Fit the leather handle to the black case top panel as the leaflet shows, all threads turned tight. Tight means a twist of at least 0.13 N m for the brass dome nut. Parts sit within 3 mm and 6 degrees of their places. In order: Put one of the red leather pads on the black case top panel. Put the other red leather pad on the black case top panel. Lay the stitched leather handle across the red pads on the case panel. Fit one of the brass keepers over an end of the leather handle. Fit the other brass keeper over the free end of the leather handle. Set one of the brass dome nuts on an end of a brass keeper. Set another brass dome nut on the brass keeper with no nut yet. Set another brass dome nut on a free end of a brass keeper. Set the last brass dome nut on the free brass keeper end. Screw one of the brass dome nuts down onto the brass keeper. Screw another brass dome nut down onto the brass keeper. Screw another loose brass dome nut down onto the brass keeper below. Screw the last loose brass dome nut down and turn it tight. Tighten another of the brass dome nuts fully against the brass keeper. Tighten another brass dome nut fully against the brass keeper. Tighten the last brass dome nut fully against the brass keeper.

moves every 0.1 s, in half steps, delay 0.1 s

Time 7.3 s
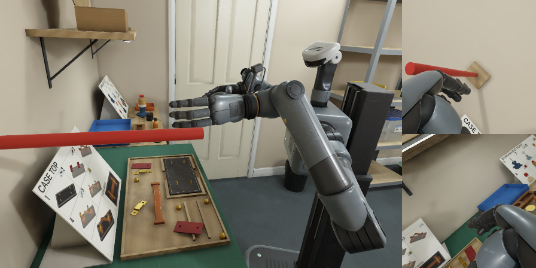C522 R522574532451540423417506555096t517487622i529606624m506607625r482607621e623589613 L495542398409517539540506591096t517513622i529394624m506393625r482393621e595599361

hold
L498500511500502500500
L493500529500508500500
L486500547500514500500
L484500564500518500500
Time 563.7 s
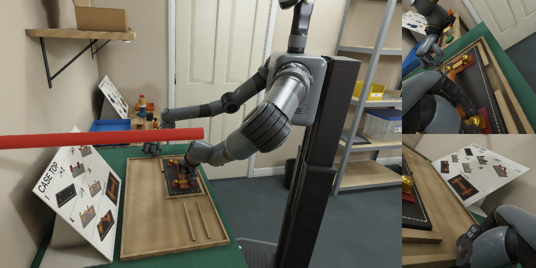C522 R444652530479591463456458421000t536561582i522522601m506544575r487540567e543585567 L495643473497600505543505410004t517468623i525440625m506455563r486457556e539549382

Rt493482506 L499502499500518500500
Rt493482507 L497500497500520500500
Rt493482506
Rt493482507
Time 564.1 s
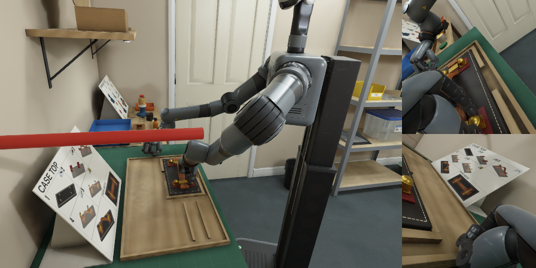C522 R444652530479591463456458421000t536561582i522522601m506544575r487540567e543585567 L495643474498600505534505406004t518468624i525440625m506455563r486457556e535545383

Rt493482506 Lt504470487
Rt493482507
Rt493482506 L497502497499498499500
Rt493482507 L497502497499492499500
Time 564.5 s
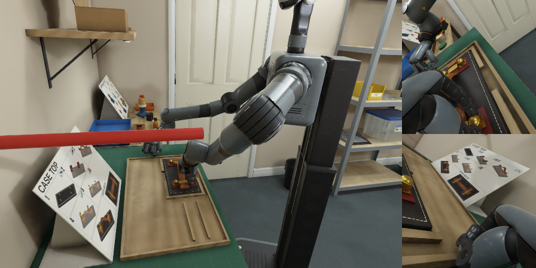C522 R444652530479591463456458421000t536560582i522522601m506544575r487540567e543585567 L495643474498600505534505406004t517467623i525440625m506455563r486457556e535545383

Rt493482506 L497500497500486500500
Rt493482507 L498500496500486500500
Rt493482506 L497502497500490500500
Rt493482507 L497502497500494500500
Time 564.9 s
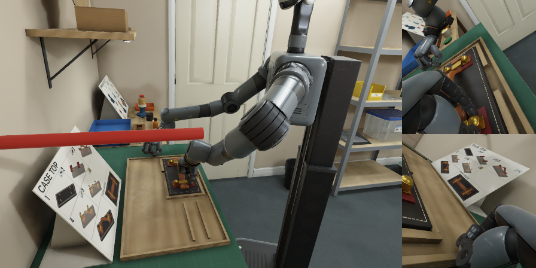C522 R444652530479591463456458421000t536560582i522522601m506544575r487540567e543585567 L495643473498600504543505410003t516467623i525440625m506455563r486457556e539548382

Rt493482506
Rt493482507
Rt493482506
Rt493482507 L499502499
Rt493482506
Rt493482507
Rt493482506
Rt493482507
Rt493482506
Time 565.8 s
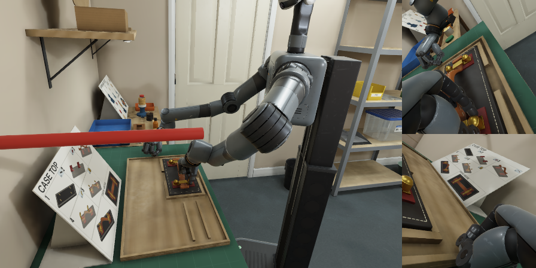C522 R444652530479591463456458421000t536560582i522522601m506544575r487540567e543585567 L495643473498600504544505410004t515468623i525440625m506455563r486457556e539549382

Rt493482507
Rt493482506
Rt493482507 Lt505478492i498523490
Rt493482506 Lt501494499i499507498
Rt493482507 Lt500501500i500499500
Rt493482506 Lt500501500i500499500
Rt493482507 Lt500501500i500499500
Rt493482506 Lt500502500i500499500
Rt493482507 Lt500504499i500497499
Rt493482506 Li500497499
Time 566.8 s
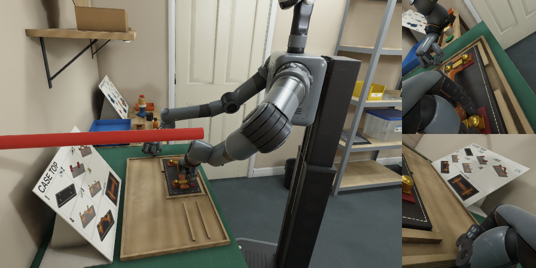C522 R444652530479591463456458421000t536560582i522522600m506544575r487540567e543585567 L495643473498600504544505410008t515470623i525437626m506455563r486457556e539549382

Rt493482507 Lt500502500
Rt493482506 Lt501500500i500499500m500501505r500502504
Rt493482507 Lt501500501m500502507r500501505
Rt493482506 Li500501500m500502507r500500506
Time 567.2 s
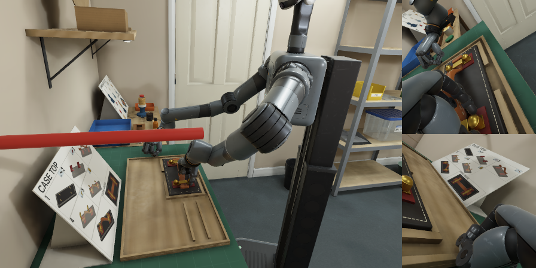C522 R444652530479591463456458421000t536560582i522522600m506544575r487540567e543585567 L495643473498600504544505410011t516473623i525434625m506455566r487458558e539549382

Rt493482507 Lt501499500m500500506r500501506
Rt493482506 L499500499t501499500m500500505
Rt493482507 L497498497r500501503
Rt493482506 Lr500500502
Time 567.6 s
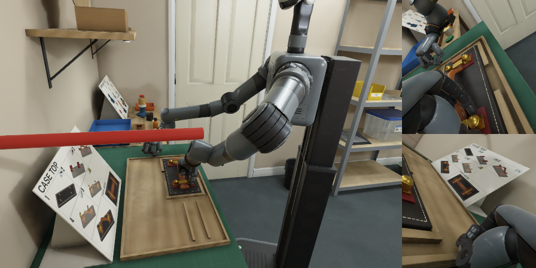C522 R444652530479591463456458421000t536560582i522522600m506544575r487540567e543585567 L495643473498600504544505410010t517472623i525435625m506457574r487459565e539549382

Rt493482507
Rt493482506
Rt493482507
Rt493482506
Rt493482507
Rt493482506 L499502499
Rt493482507 L497502497
Rt493482506
Rt493482507
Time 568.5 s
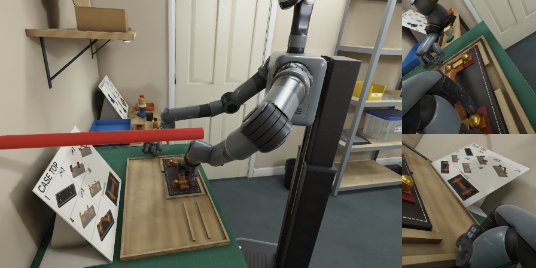C522 R444652530479591463456458421000t536560582i522522600m506544575r487540567e543585567 L494643473498600504544505410010t517472623i525435625m506457575r487459567e539548381

Rt493482506
Rt493482507
Rt493482506 L499500501
Rt493482507 L500500503
Rt493482506 L503500503500492500500
Rt493482507 L501502501500480500500
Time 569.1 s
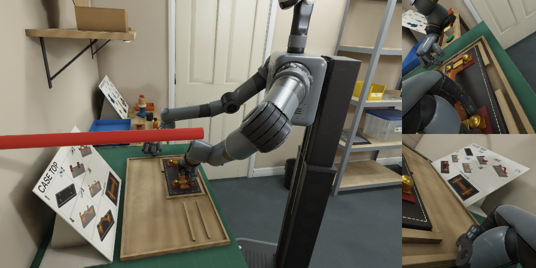C522 R444652530479591463456458421000t536560582i522522600m506544575r487540567e543585567 L495642473498600504546505411010t517472623i525435625m506457575r487459567e540550381

Rt493482506 L500502500500472500500
Rt493482507 L500500500500470500500
Rt493482506 L499502499500470500500
Rt493482507 L500502500501472501500
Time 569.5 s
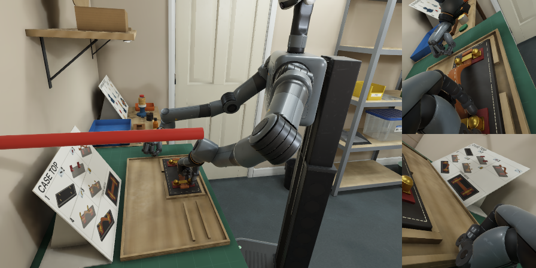C522 R444652530479591463456458421000t536560582i522522600m506544575r487540567e543585567 L495643473497600504564505424010t517472623i525435625m506457575r487459567e547557380

Rt493482506 L500502500500480503500
Rt493482507 L499502499499490501500
Rt493482506
Rt493482507
